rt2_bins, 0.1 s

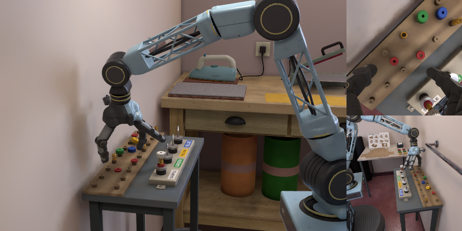R 674 -124 72, 0 -23 -97, -83 -55 13, 100, tips 0 -67 176, 30 124 157, 0 56 178, -30 125 157. Camera 495 1294 607, 2 -96 -28, -100 -2 0

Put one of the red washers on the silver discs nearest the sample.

0 129 128 127 128 126 131 118 128 131 128 128 128 128 128 125 126 128 128 128
